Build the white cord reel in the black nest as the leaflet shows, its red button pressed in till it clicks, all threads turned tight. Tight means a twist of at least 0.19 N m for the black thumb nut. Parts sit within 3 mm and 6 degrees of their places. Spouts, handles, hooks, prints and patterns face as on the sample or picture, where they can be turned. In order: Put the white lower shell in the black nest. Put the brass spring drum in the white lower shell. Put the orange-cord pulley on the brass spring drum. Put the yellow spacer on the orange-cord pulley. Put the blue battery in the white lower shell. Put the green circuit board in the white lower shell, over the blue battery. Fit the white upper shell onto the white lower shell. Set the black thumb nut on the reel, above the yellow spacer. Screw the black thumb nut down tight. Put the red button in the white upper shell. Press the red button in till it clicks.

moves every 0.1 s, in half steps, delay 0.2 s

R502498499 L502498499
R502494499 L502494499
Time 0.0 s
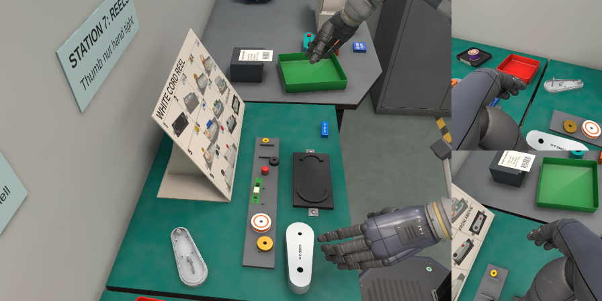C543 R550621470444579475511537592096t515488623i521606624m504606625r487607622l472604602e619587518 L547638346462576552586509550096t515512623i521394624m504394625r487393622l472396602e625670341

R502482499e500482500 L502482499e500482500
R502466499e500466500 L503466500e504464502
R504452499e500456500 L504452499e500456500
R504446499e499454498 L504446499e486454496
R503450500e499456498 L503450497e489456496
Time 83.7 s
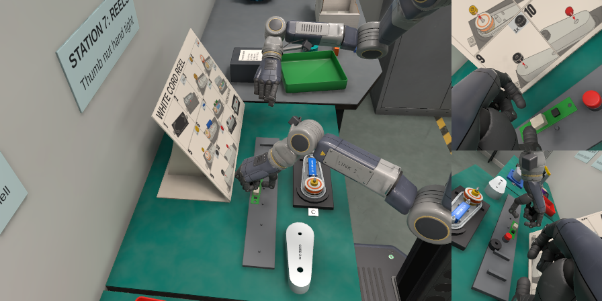C543 R525665476493594467480466408014t517526606i517568608m506543574r490540566l478539560e605634512 L509686414500600500598500480014t517474606i517432608m506456574r490460566l479461560e597651361

L502520499
L503526497
L503524497
L502518499
L502510499
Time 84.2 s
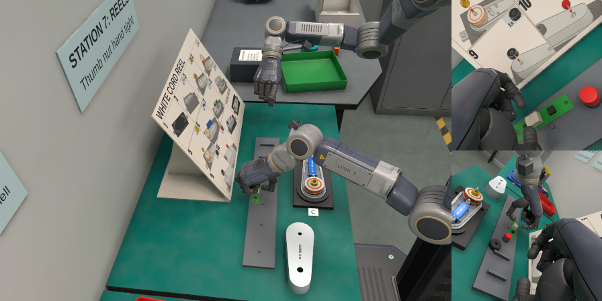C543 R525665476493594467480466408014t517526606i517568608m506543574r490540566l478539560e605634512 L509690414501600500598500480014t517474606i517432608m506456574r490460566l479461560e598651361

L502504499
hold
hold
Lt501496500i501504500
Lt501495500i501505500
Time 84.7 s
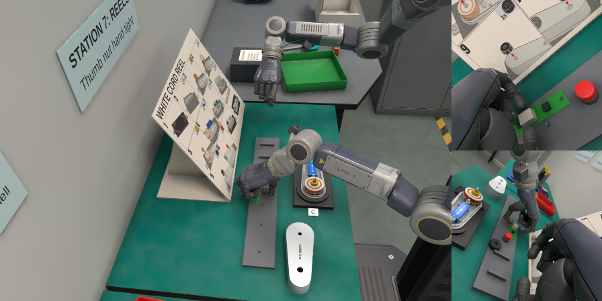C543 R525665476493594467480466408014t517526606i517568608m506543574r490540566l478539560e605634512 L509693414500600500598500480014t517474606i517432608m506456574r490460566l479461560e598651361

Li500505500
Lt500498500i500505500
Lt500499500i500505500
Lt500499500i501505500
Lt500497500i501505500
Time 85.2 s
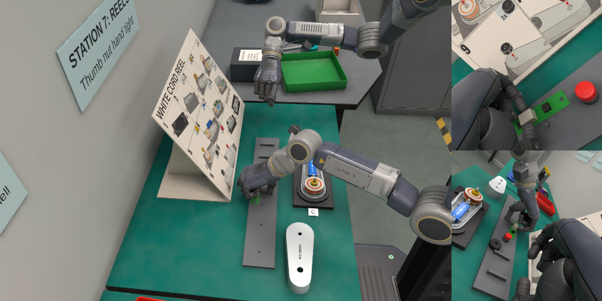C543 R525665476493594467480466408014t517526606i517568608m506543574r490540566l478539560e605634512 L509693414500600500598500480006t518469606i518438608m506457574r490460566l479461560e598651361

Lt500501500i500501500
Lt500498498i500502498m500500498r500500499l500500499
Lm500500497r500500497l501500497
Lt500496499i500503499m500500497
Lm500500497r500500497l501499497
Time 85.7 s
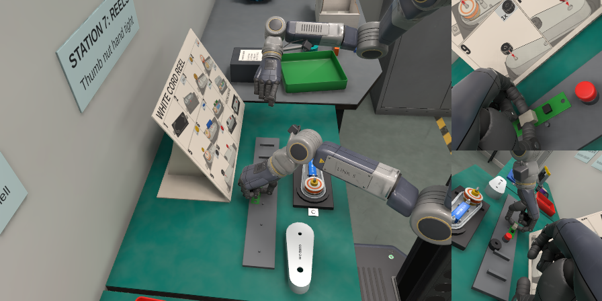C543 R525665476493594467480466408014t517526606i517568608m506543574r490540566l478539560e605634512 L509693414500600500598500480004t518468606i518442608m506456573r490460565l478461559e598651361

Lm500500497r500500497
Li501504498m500500497l500500498
Lm500500497r500499498l500499498
hold
hold
L502496499r500499499
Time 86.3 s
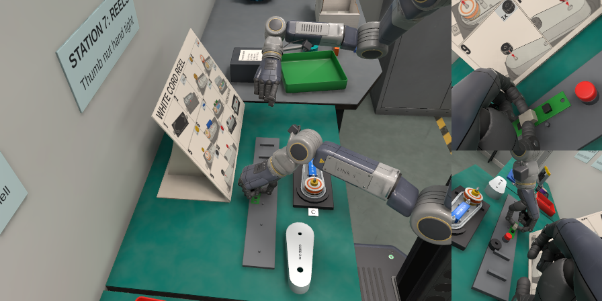C543 R525665476493594467480466408014t517526606i517568608m506543574r490540566l478539560e605634512 L509693414500600500598500480003t517467606i518441608m506456567r490460560l479460554e598651361

L502488499
L502480499
L503468497
L504458499
L513452503
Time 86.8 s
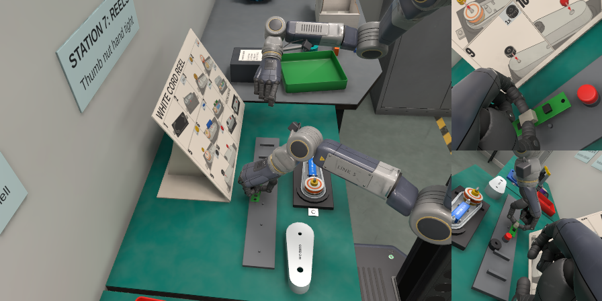C543 R525665476493594467480466408014t517526606i517568608m506543574r490540566l478539560e605634512 L509691414500600500598500480003t517467606i519441608m506456567r490459559l479459554e598651361

L526452507501498502500
L545458515501496502500
L563466521501496502500
L580478528500496503500
L592490533501494504500
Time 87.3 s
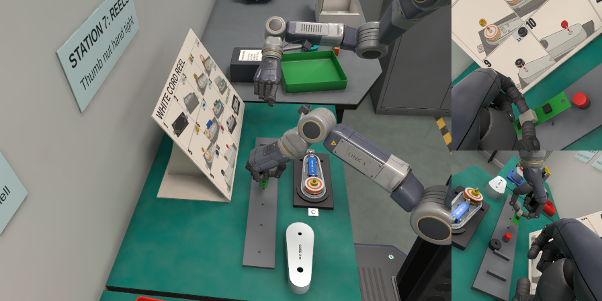C543 R525665476493594467480466408014t517526606i517568608m506543574r490540566l478539560e605634512 L517678416499600501598501481003t517467606i519441608m506456567r490459559l479459554e599651361

L595498534501494504500
L593504532501494504500
L582512528
L567518522500496503500
L550520516
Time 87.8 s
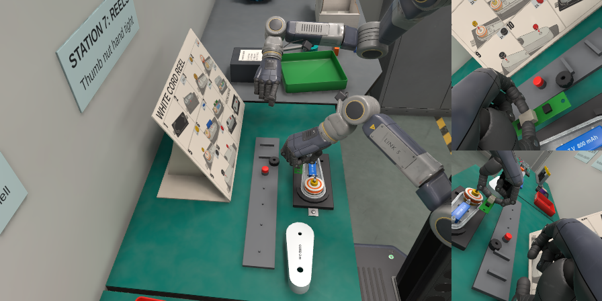C543 R525665476493594467480466408014t517526606i517568608m506543574r490540566l478539560e605634512 L538676425495600501599505486003t517467606i519441608m506456567r490459559l479459554e608652357

L532518510500498500500
L517514505
L507510499
hold
hold
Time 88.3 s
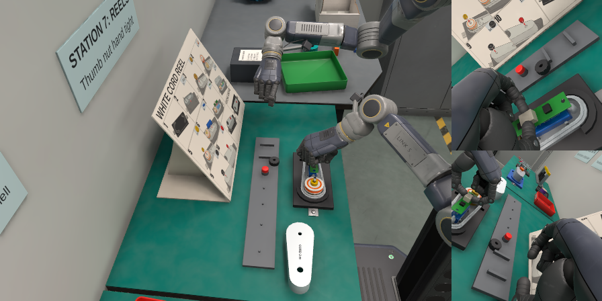C543 R525665476493594467480466408014t517526606i517568608m506543574r490540566l478539560e605634512 L550681429494600501599506489003t517467606i519441608m506456567r490459559l479459554e611651355

L502500499
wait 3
L500500497
L500502497
L502506499500500497500t501498499
L500506500
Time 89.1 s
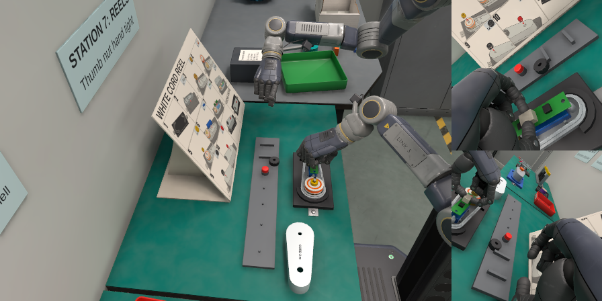C543 R525665476493594467480466408014t517526606i517568608m506543574r490540566l478539560e605634512 L550682429494600501599506488003t517467606i519441608m506456567r490459559l479459554e611651355

L499504498500498497500
L500504497
hold
hold
hold
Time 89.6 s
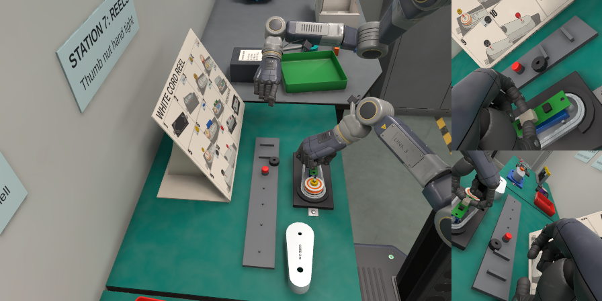C543 R525665476493594467480466408014t517526606i517568608m506543574r490540566l478539560e605634512 L550684429496600501599504489003t518467606i519441608m506456567r490459559l479459554e610651355

L502500499500502500500
hold
L502504496500504500500
L502506496
L503506497500504500500
L502506499
L502508499
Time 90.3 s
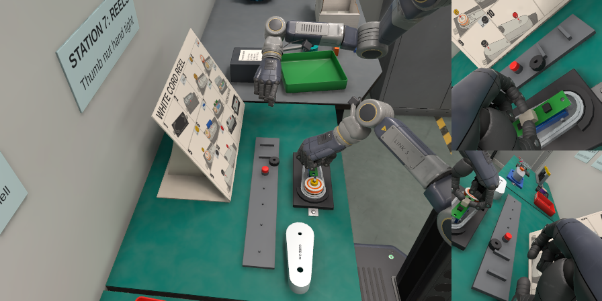C543 R525665476493594467480466408014t517526606i517568608m506543574r490540566l478539560e605634512 L550685429496600501599504487003t518467606i519441608m506456567r490459559l479459554e611651355

L502508499
hold
L503502497
hold
hold
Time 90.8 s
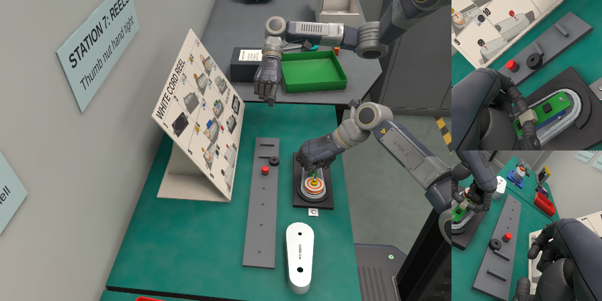C543 R525665476493594467480466408014t517526606i517568608m506543574r490540566l478539560e605634512 L550686429496600501599504486003t518467606i519441608m506456567r490459559l479459554e612651355

hold
Lt500499499i500502499
Lt501500500i500501500
Lt500502500i500498500
Lt500503500i500497500
Lt500505502i500496500
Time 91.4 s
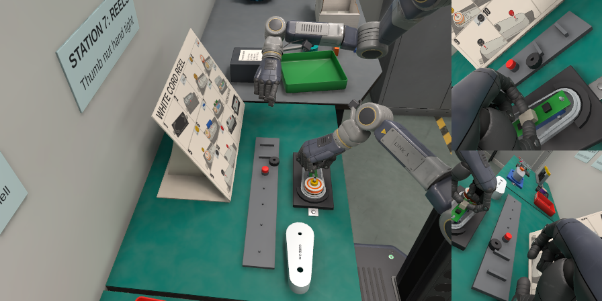C543 R525665476493594467480466408014t517526606i517568608m506543574r490540566l478539560e605634512 L550687429496600501599504486003t518467606i518441608m506456567r490459559l479459554e612651354

Lt500503500i500496500
Lt499500500i499497500m500500504r500500502l500500502
Lt499499499m500500505r500500503
Lm500500505r500500504
Lm500500504l500500502
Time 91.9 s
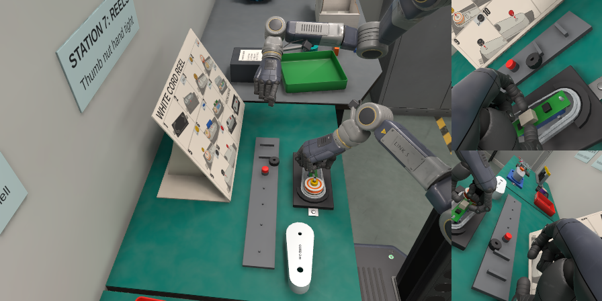C543 R525665476493594467480466408014t517526606i517568608m506543574r490540566l478539560e605634512 L550687429496600501599504486010t518471607i518436608m506456568r490459560l479459554e612651354

hold
Lr500500502l500500502
hold
L500496497l500501501
L500492497r500501501
L502482499
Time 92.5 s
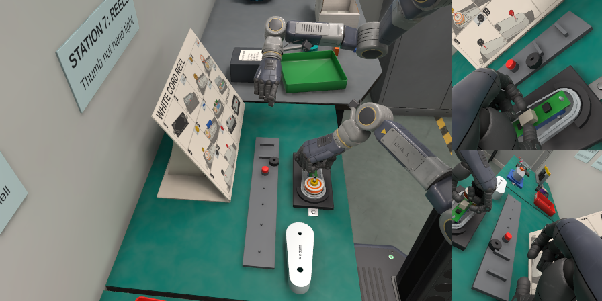C543 R525665476493594467480466408014t517526606i517568608m506543574r490540566l478539560e605634512 L550687429496600501599504486010t518471606i517435608m506457574r490459565l478459558e612651354

L502468499l501501501
L502456499
L502448499
L502452496
L502466496
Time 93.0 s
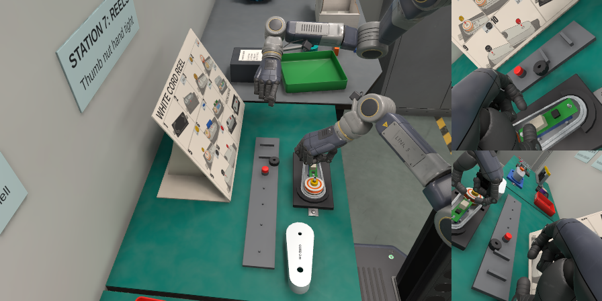C543 R525665476493594467480466408014t517526606i517568608m506543574r490540566l478539560e605634512 L550679429496600501599504486010t518471606i517435608m506457574r490460566l479461559e610651355

L503482497
L502492499
hold
hold
hold
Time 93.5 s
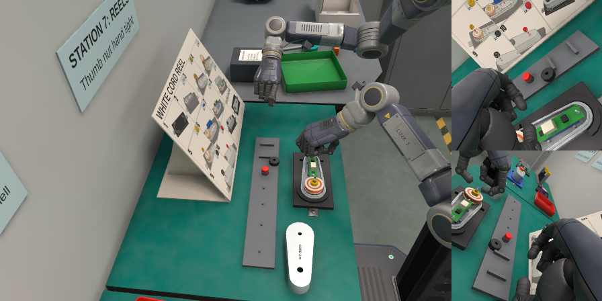C543 R525665476493594467480466408014t517526606i517568608m506543574r490540566l478539560e605634512 L550672429496600501599504486010t518471606i517435608m506457574r490460566l479461559e607652357

Lt500500501i500499501m500500501
Lt501507509i499491510m499499511
Lt501522517i501477517m498488533
Lt500531516i504466514m499459547
Lt498532507i504473505m501446538
Li505488499m502452516
Lt497510498i504494498m501472502
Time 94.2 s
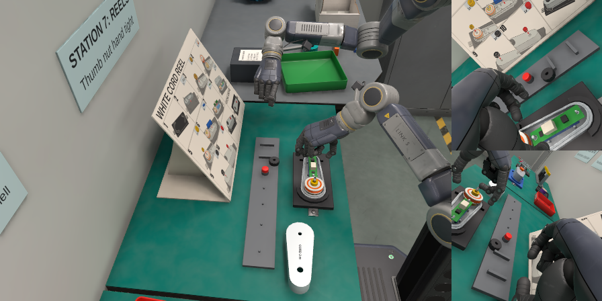C543 R525665476493594467480466408014t517526606i517568608m506543574r490540566l478539560e605634512 L550672429496600501599504486064t518497625i519403626m504433618r490460566l479461559e607652357

Lt498504499
hold
hold
L503496497i500497499
L503490497
L502484496
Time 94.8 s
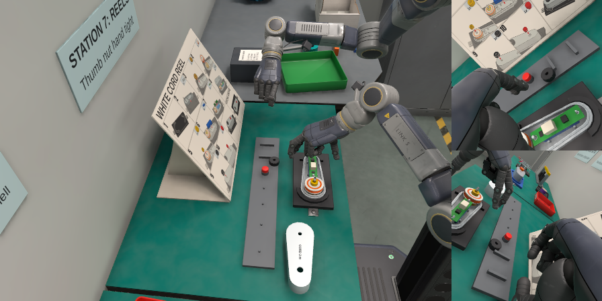C543 R525665476493594467480466408014t517526606i517568608m506543574r490540566l478539560e605634512 L550672429496600501599504486096t515512623i524397625m506393626r490460566l479461559e607652357

L500480490t500496501i500504500m500504499
L496476483t500488502i500512501m500512500
L495476475t500489501m500512500
L493484467t500488500i500507499m500513500
L490492459500500497500t500497500i500500499m500505500
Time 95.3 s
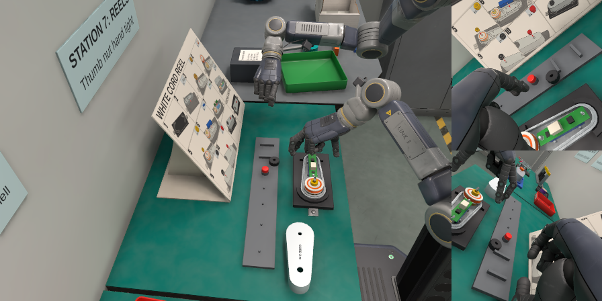C543 R525665476493594467480466408014t517526606i517568608m506543574r490540566l478539560e605634512 L549668428496600501599504486092t515507624i523402627m506399625r490460566l479461559e606652358

L489496455t500496500i500503500m500504500
L489498452t500497500i500501500
L489500452t500493500i500502500m500503500r500500497l500500498
L488500453499500498500t499500500i500499500m500501500r499500500l500500501
L488500453t500496500i500502500m500503500r500500499l500500499
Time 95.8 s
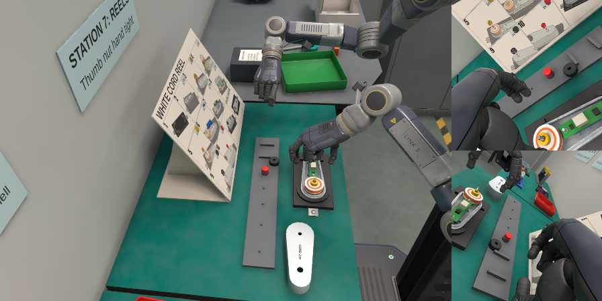C543 R525665476493594467480466408014t517526606i517568608m506543574r490540566l478539560e605634512 L547666418498600501599502485072t515497625i523409626m506410625r490460566l479461559e614651355

L488500453t500502500i500501500m500499500r500500502l500500501
L489502452499498498500r500500501
L489502449
L487504443
L484508436
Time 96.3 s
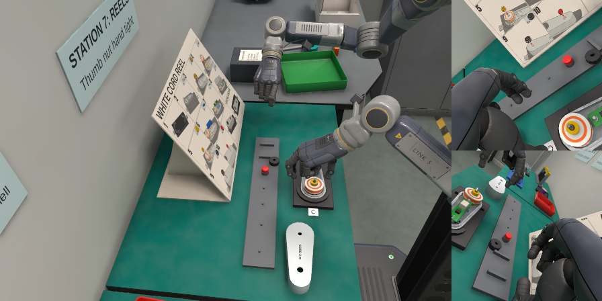C543 R525665476493594467480466408014t517526606i517568608m506543574r490540566l478539560e605634512 L543666405499600500599501486068t515494625i523411626m506411625r490460566l479461559e622650353

L480510426500500500500
L479514417
L477520408
L475524407
L480526418e503500526
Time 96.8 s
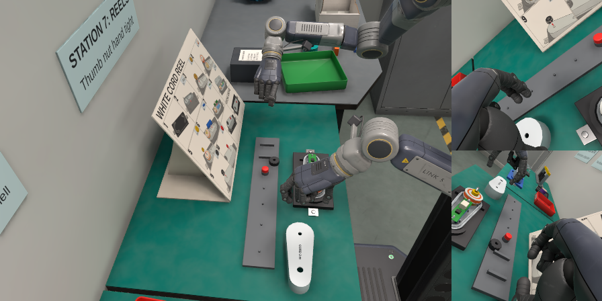C543 R525665476493594467480466408014t517526606i517568608m506543574r490540566l478539560e605634512 L538668388500600500599500486069t515495625i523411626m506411625r490460566l479461559e630648355

L484528436
L489528455
L494524471
L499516486
L501510494
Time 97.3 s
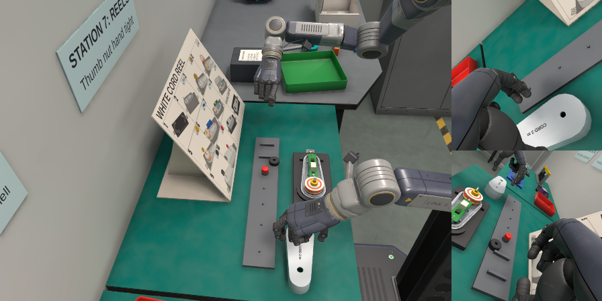C543 R525665476493594467480466408014t517526606i517568608m506543574r490540566l478539560e605634512 L532676367500600501599500486069t515495625i523411626m506411625r490460566l479461559e632647360

L502506499
hold
L503500500
hold
hold
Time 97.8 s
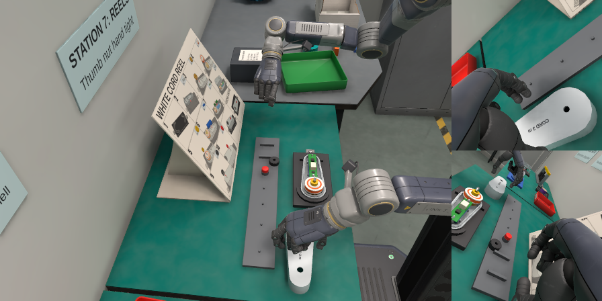C543 R525665476493594467480466408014t517526606i517568608m506543574r490540566l478539560e605634512 L532679365500600500599500486069t515495625i523411626m506411625r490460566l479461559e632647361

hold
L502506499
L502516499
L503526500
L503532500
L503532497
L503524497
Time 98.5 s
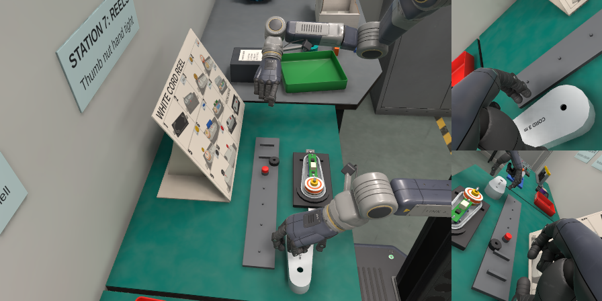C543 R525665476493594467480466408014t517526606i517568608m506543574r490540566l478539560e605634512 L532682365500600500599500486069t515495625i523411626m506411625r490460566l479461559e633647360

L502514499500500500500
L503508500
hold
hold
Lt500497500i500503500m500504500
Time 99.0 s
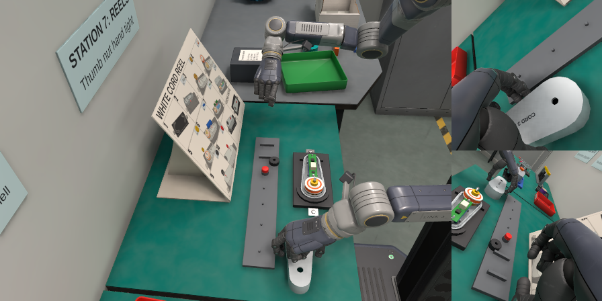C543 R525665476493594467480466408014t517526606i517568608m506543574r490540566l478539560e605634512 L532688365500600500599500486069t515495625i523411626m506411625r490460566l479461559e634646360

Lt500496500m500505500
Li500504500m500505500
Lt500496500i500503500m500505500
Li500504500m500505500
Lt500496500i500504500m500505500
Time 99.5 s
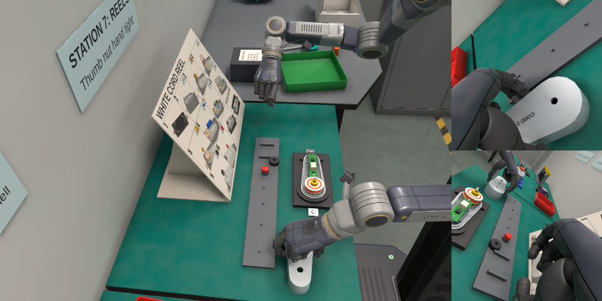C543 R525665476493594467480466408014t517526606i517568608m506543574r490540566l478539560e605634512 L532688365500600500599500486062t515492625i523414626m506415625r490460566l479461559e635646360

Li500504500m501500500
Lt500501500i500499500m501500500
Lt500496500i500501500m500503500r500500499
Lt500491499i500504499m500505499r500500497l500500498
Lt500490499m500505499l501500497
Lt501489499i500505500m500506499r500500497
Li500506500m500506499r500500497l501499497
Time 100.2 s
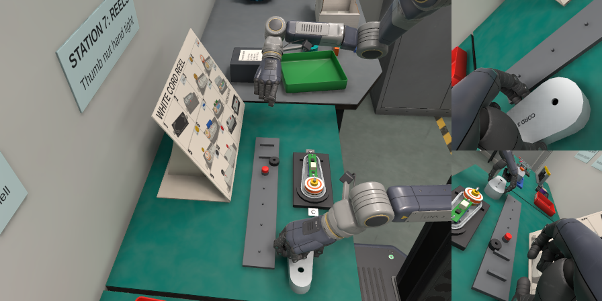C543 R525665476493594467480466408014t517526606i517568608m506543574r490540566l478539560e605634512 L532688365500600500599500486055t515489624i523418625m506420625r490460564l478461558e635646360

Lr500500497
Lr500500497l500500498
Lr500499497l500500498
L502496499
L502494499r500499498l500499498
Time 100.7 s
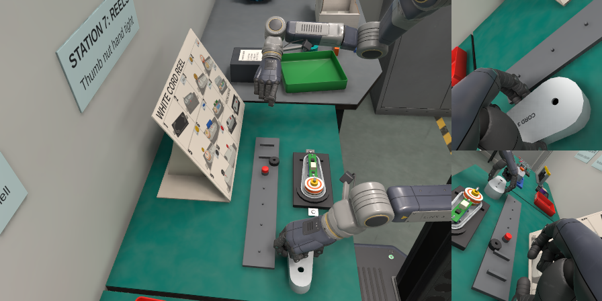C543 R525665476493594467480466408014t517526606i517568608m506543574r490540566l478539560e605634512 L532688365500600500599500486055t515489624i524418625m507420625r490460560l479460554e635646360

L500488497
L502482499r500499498l500499498
L503470500
L503458503500504500500
L507452515500510500500r499499499l500499500
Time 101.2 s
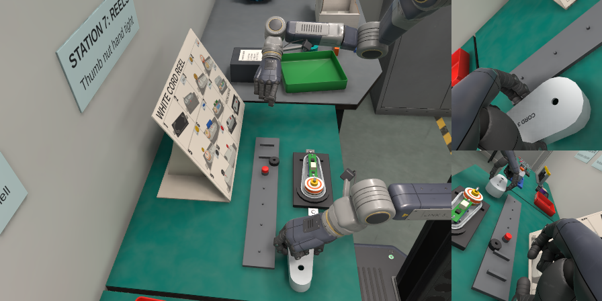C543 R525665476493594467480466408014t517526606i517568608m506543574r490540566l478539560e605634512 L532685365500600500599500486055t515489624i524418625m507420625r490458557l478459551e634646360

L511450530500518500500
L516454549500530500500
L521460563500540500500
L526468577500548500500
L530476587500556500500
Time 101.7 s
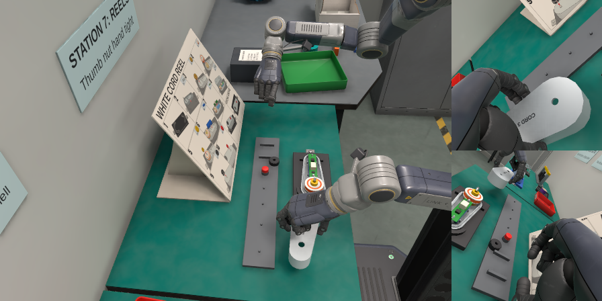C543 R525665476493594467480466408014t517526606i517568608m506543574r490540566l478539560e605634512 L534673374500600500595500468055t515489624i524418625m507420625r490458556l478458551e631647359

L528482585500562503500
L525484575501562504500
L523488563501564507500
L522490555502566509500
L519492549502568512500
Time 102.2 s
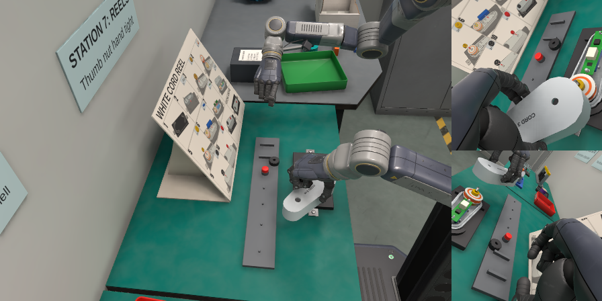C543 R525665476493594467480466408014t517526606i517568608m506543574r490540566l478539560e605634512 L541667396497600500564502423055t515489624i524418625m507420625r490458556l478458551e625649357

L518494544502568512500
L517496543502568512500
L517496543500568513500
L517494543500568513500
L517494540502570512500
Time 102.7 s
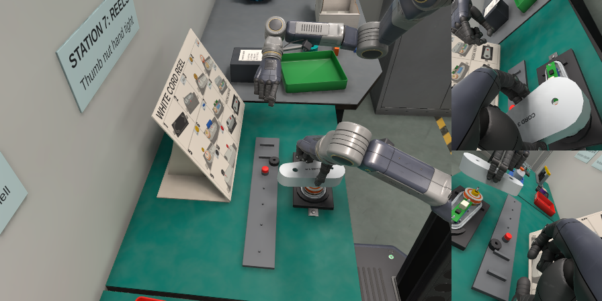C543 R525665476493594467480466408014t517526606i517568608m506543574r490540566l478539560e605634512 L545665409488599506504506400055t515489624i524418625m507420625r490458556l478458551e614651359

L516496539502570512500
L515496537500568510500
L511498532498568507500
L509500524494566505500
L506500513493556501500
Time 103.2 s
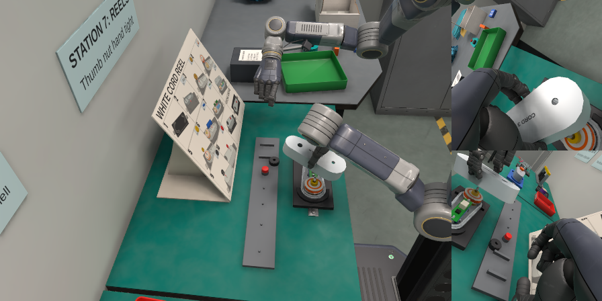C543 R525665476493594467480466408014t517526606i517568608m506543574r490540566l478539560e605634512 L549664421484598515442503419055t515489624i524418625m507420625r490458556l478458551e599651363

L504500507492544499500e443486506
Re499496506 L502502506492540499500e433482485
R502498496 L501504502490544498500e416470470
L502504499486552496500e399456469
L500508497483554495500e398444480
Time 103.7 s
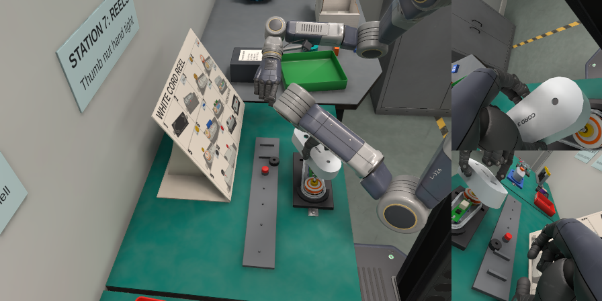C543 R525665476493594467480466408014t517526606i517568608m506543574r490540566l478539560e606634512 L550665425491599514410498456055t515489624i524418625m507420625r490458556l478458551e582648366

L500512497483554495500e410442494
L502512499486550496500e427444508
L502510499489540496500e447456515
L503510500493526498500e466468512
L504508499497514500500e481480505
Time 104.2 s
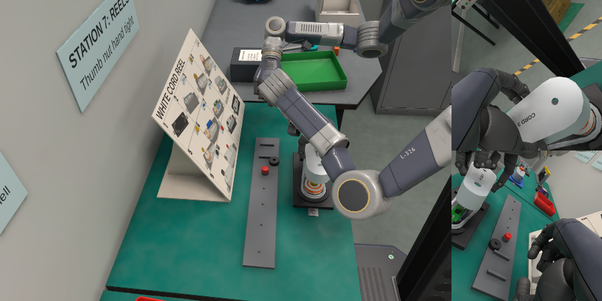C543 R525665476493594467480466408014t517526606i517568608m506543574r490540566l478539560e606634513 L550667425499600502400499503055t515489624i524418625m507420625r490458556l478458551e558634362

L503506497500506500500e490488500
hold
hold
hold
hold
